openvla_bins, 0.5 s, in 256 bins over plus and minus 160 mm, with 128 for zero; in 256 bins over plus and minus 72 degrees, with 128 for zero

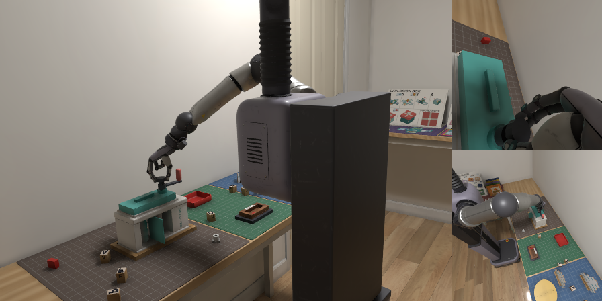R -212 91 1200, 5 97 23, -100 4 7, 23, tips 13 20 104, 20 56 105, 5 56 106, -9 35 48. Base. Camera 552, -5 -97 -23

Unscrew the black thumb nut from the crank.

129 128 128 129 151 133 84 128 114 131 129 136 130 128 136 130 128 128 128 128 128 128
